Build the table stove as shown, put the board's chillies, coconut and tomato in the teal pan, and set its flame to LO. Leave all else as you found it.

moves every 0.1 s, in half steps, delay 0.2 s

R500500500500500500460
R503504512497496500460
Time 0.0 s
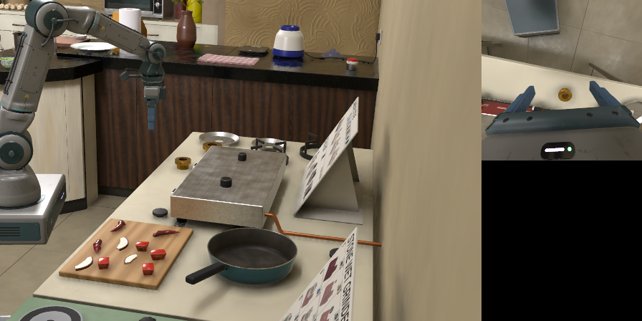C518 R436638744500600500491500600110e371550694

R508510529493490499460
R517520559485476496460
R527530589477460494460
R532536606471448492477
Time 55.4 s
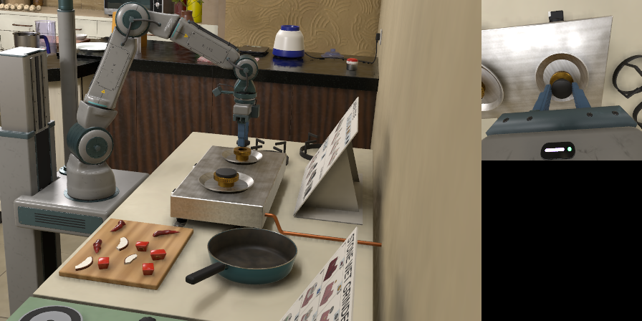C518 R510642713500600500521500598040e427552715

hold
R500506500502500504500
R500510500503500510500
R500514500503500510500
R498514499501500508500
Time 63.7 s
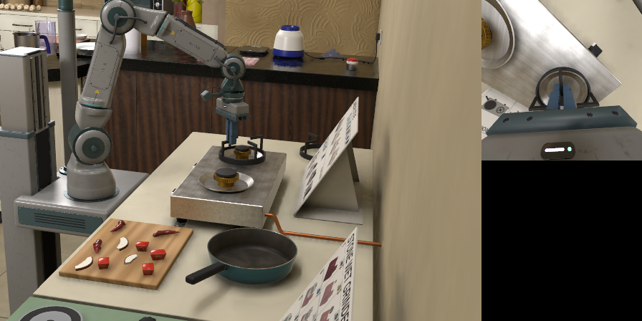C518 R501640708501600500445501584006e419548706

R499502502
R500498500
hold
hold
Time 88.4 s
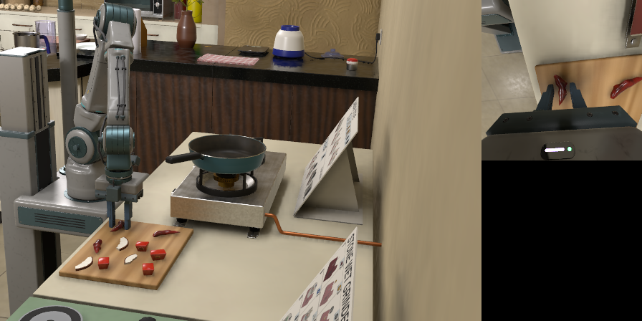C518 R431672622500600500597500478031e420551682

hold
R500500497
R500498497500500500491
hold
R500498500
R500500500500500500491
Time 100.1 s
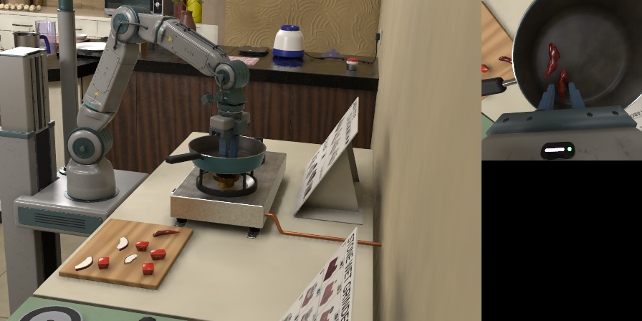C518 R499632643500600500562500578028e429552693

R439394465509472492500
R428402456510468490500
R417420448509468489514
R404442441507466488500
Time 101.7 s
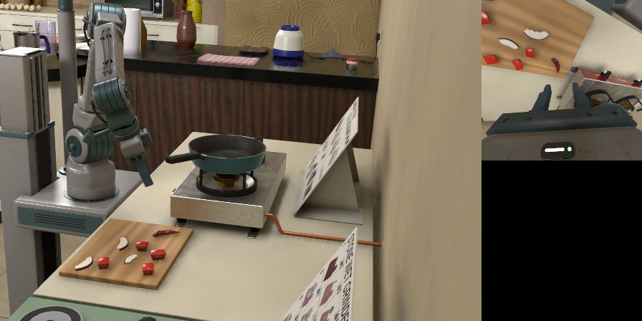C518 R451641610535591521473489596042e417552676

R539576512490486490500
R533548513493492492500
R521522509
hold
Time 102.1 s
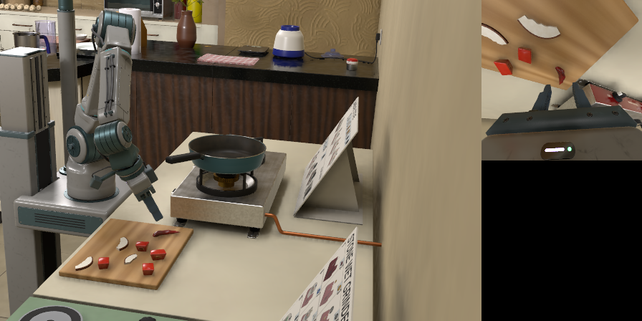C518 R457661612542589520460499592042e423555670

hold
hold
R500518500500500500491
R502536501
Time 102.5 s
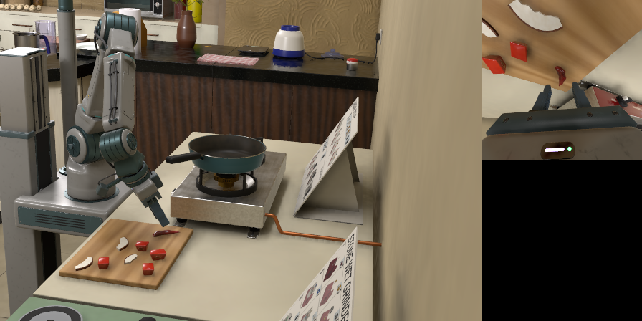C518 R459662613543588519459500591042e423555669

R502544501500502500500
R500536500500502500497
R499522502
hold
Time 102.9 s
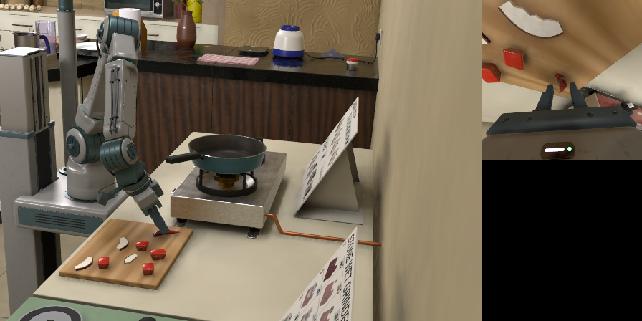C518 R459670613543588519460500592030e426558666

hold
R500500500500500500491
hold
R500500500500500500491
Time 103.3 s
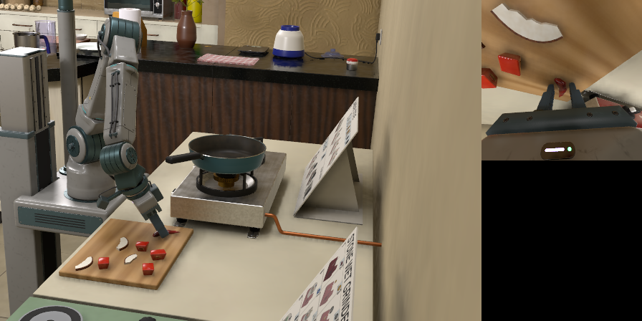C518 R459671613543588519460500592022e426558665

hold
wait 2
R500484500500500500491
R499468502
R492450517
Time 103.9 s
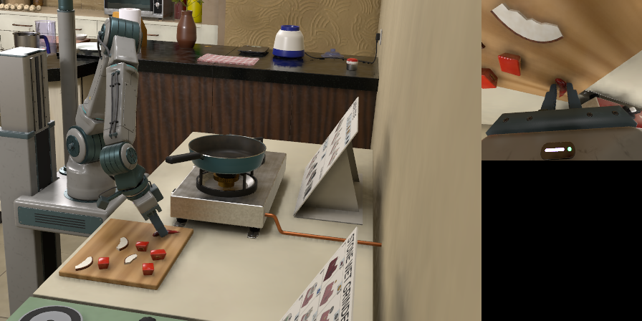C518 R459671613543588519460500592020e427558665

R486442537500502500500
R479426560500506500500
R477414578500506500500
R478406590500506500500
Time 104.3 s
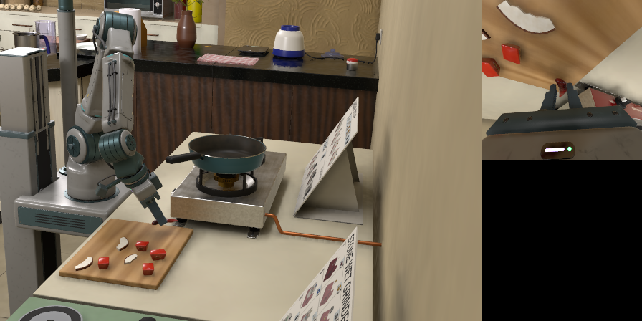C518 R458661618543588518461500592019e417551676

R483406596500508500500
R492408595502510501492
R502408598503508500500
R518412598503508500500
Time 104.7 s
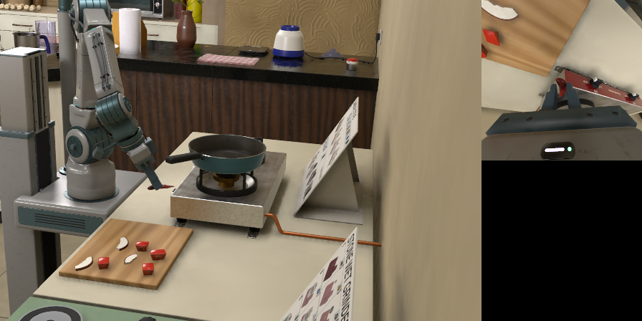C518 R454642636544588515467501594018e391546698

R531414597500510500500
R553422592500510500500
R573434585501510498500
R599454572503508500500
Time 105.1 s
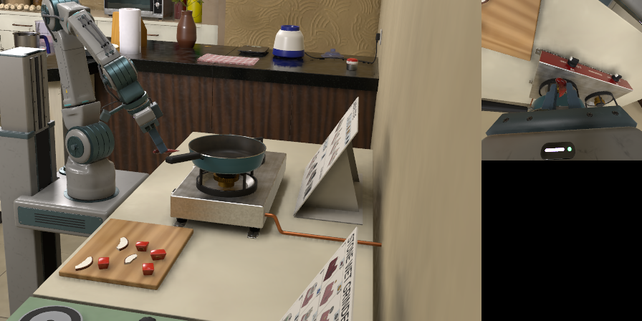C518 R457624655545589512473501596018e373549711

R615474557501508498500
R626498537501508498500
R628520521501508498500
R622544506501508498500
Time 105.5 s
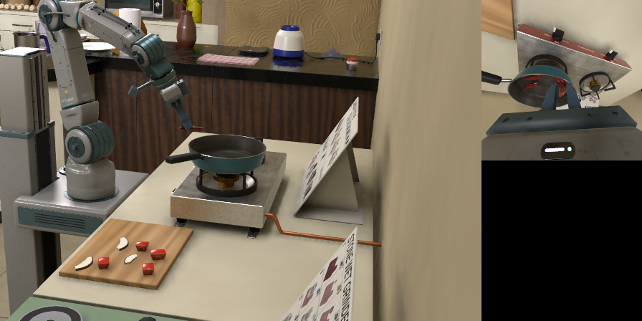C518 R477616669545589509479500598018e380547709

R608560498501506498500
R573568494500504497500
R541568494
R514556495498502499500
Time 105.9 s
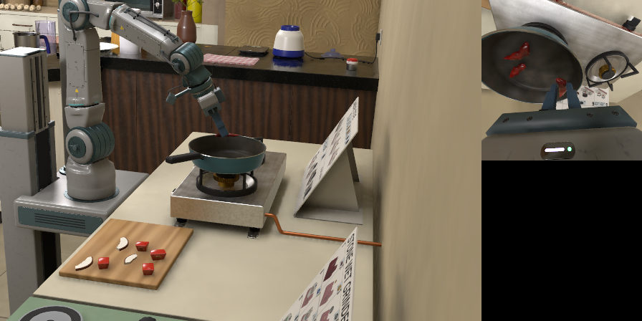C518 R498623670546589508484500599018e395546701

R504542495
R500522497
hold
hold
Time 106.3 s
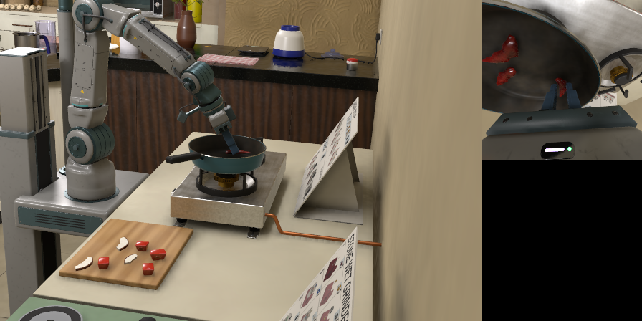C518 R503635670546588507485500599018e403546697

R501502498500500500511
R500498500
R500480500
R496458499500502503500
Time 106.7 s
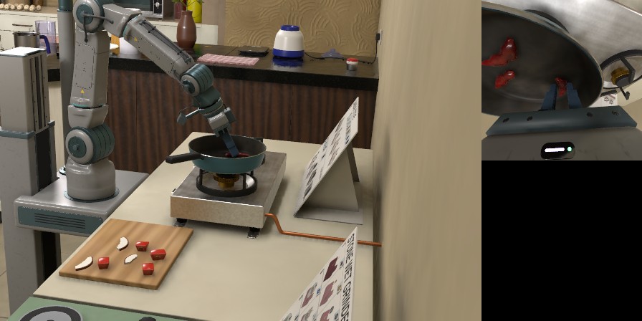C518 R503636670546588507485500599030e403546697

R479444491500508510500
R454440481502518520500
R417442463505530529500
R389450444504542536513
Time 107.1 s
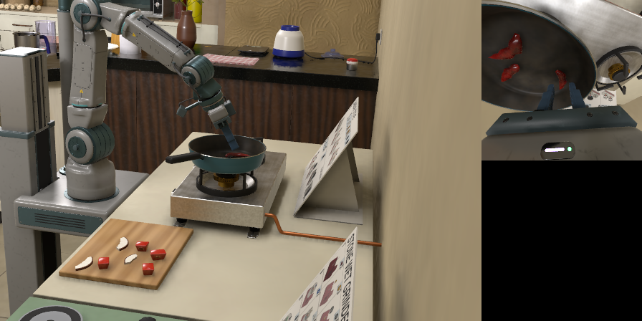C518 R502629669544590506487500599029e401546699

R376466428506552538500
R375480420509558535500
R381496409508562529500
R388508403507564523500
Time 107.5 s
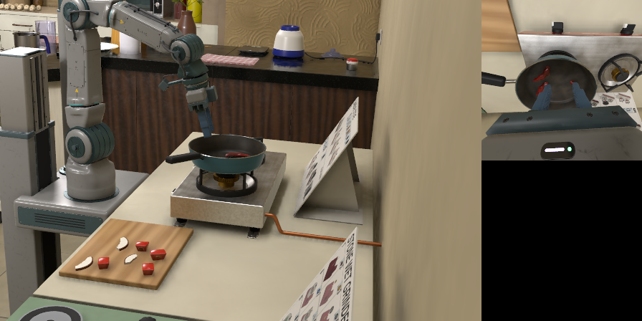C518 R479618657521598500520496598042e392546703

R399524398506566515500
R410536394505566509500
R420550392503566505500
R431560390503566502500
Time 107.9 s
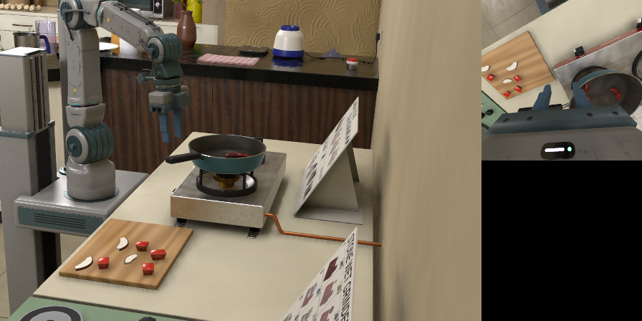C518 R458621638508600499561496579042e394546700

R440574392502566501500
R449584397502564501500
R459598402503560502500
R469606413502556504500
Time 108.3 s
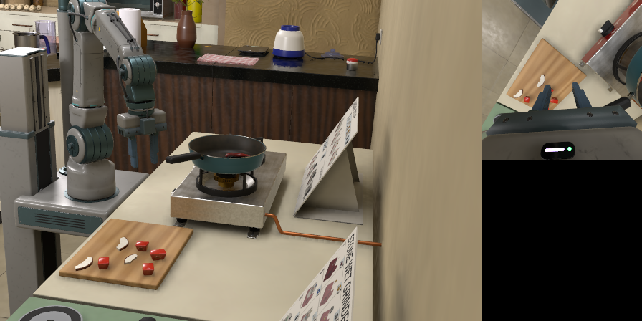C518 R444633616505600498590496544042e404547689

R480610431502548504500e552528411
R487604452502538504500
R493580474502524504500
R499554489500514503500
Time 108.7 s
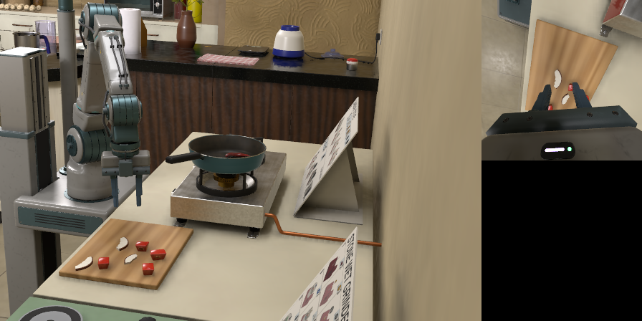C518 R438654600502600500600498509042e415552671

R501524498
hold
R500500500
hold
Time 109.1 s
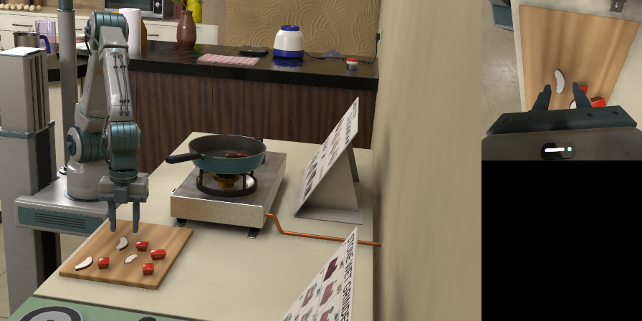C518 R438664598500600500600500499042e418554667

hold
R497518498500502500491
R494536498
R494544498500502500491
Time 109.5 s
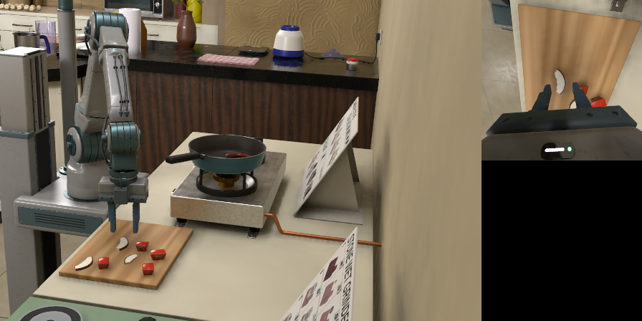C518 R438664598500600500600500499042e418554667

R497538498
R498522499
R500508500
hold
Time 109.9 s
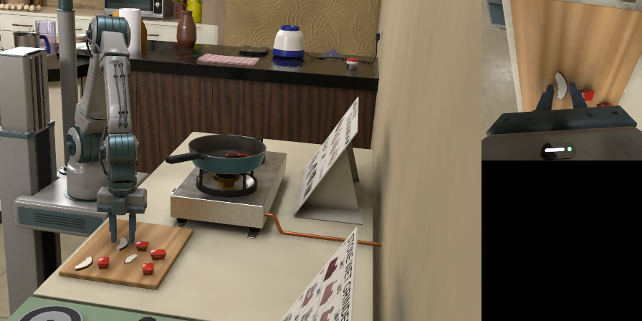C518 R437671597500600500600500498032e420556663

R502500501500500500491
hold
R500500500500500500491
hold
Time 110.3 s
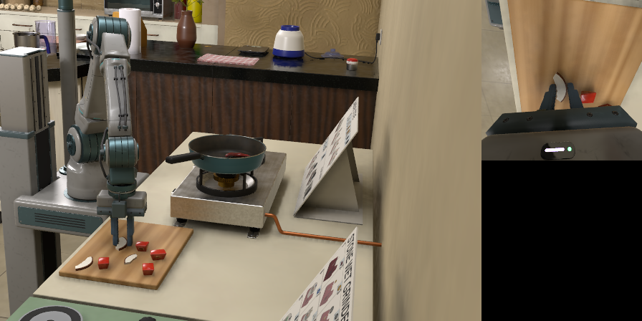C518 R437672597500600500600500498023e420557663

hold
hold
R500480500500500500491
R500456503500498500500
R500420513500490500500
